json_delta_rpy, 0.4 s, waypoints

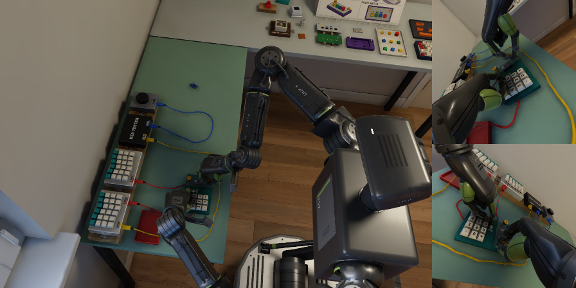R 421 -168 47, 2 0 -100, 98 -18 2, 1, tips 22 42 122, 23 55 123, 6 62 124, -10 43 56, -22 42 51. L 498 -70 12, 0 -10 -99, -7 99 -10, 0, tips 33 -78 94, 30 -110 121, 6 -40 64, -10 -38 59, -22 -38 55. Base. Camera 379 390 1140, 3 -55 -84, -99 -12 4

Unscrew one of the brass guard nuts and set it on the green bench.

{"right": {"position": {"x": -3.2, "y": -1.8, "z": 1.1}, "rotation": {"roll": 1.0, "pitch": -1.0, "yaw": 43.6}, "grip": 0.00, "thumb": {"thumb_x": -4.7, "thumb_y": 7.4, "thumb_z": -2.7}, "index": {"index_x": -0.8, "index_y": -3.0, "index_z": -1.0}, "middle": {"middle_x": 0.0, "middle_y": -8.9, "middle_z": -2.7}, "ring": {"ring_x": -0.6, "ring_y": -0.1, "ring_z": -0.1}, "little": {"little_x": 0.6, "little_y": -0.6, "little_z": 0.3}}, "left": {"position": {"x": -0.9, "y": 2.6, "z": -8.7}, "rotation": {"roll": 2.3, "pitch": 0.0, "yaw": 0.0}, "thumb": {"thumb_x": -0.1, "thumb_y": -0.8, "thumb_z": 0.1}, "index": {"index_x": -2.7, "index_y": 14.9, "index_z": 4.0}, "ring": {"ring_x": -0.2, "ring_y": 0.1, "ring_z": 0.3}, "little": {"little_x": 0.2, "little_y": -0.1, "little_z": -0.1}}, "base": {"forward": -0.3, "left": -0.3, "turn_left": 0.0}}
